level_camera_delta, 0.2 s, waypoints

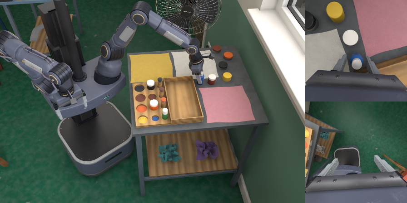R -362 1021 829, 0 100 0, -80 0 -60, 110. L 263 1194 1200, 29 95 -8, -27 0 -96, 57. Base. Camera 1238, -1 76 65, 100 1 0

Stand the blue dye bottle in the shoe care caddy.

R500500500 L501500500499500500496 B500500500
